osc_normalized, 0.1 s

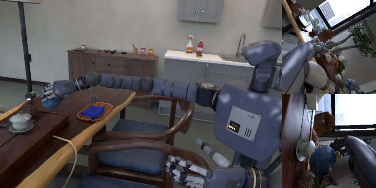R 704 -650 956, 39 -68 -62, 92 30 25, 72, tips 16 2 125, 21 90 125, 3 87 125, -12 82 122, -28 85 110. L 597 76 1053, 8 -99 15, -100 -7 6, 96, tips 15 12 123, 21 -106 124, 4 -106 125, -13 -107 122, -28 -104 102. Camera 980 335 1352, -61 -72 -34, -78 62 7

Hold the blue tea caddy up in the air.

[0.023, 0.142, 0.041, 0.000, 0.000, 0.048, -0.18, 0.000, 0.000, 0.000, 0.000, 0.000, 0.000, 0.000, 0.000, 0.000, 0.000, 0.000, 0.000, 0.000, -0.006, 0.000, 0.019, -0.004, 0.028, -0.026, -0.010, -0.041, -1.00, 0.000, 0.000, 0.000, 0.000, 0.000, 0.000, 0.000, 0.000, 0.000, 0.000, 0.000, 0.000, 0.000, 0.000, 0.000]
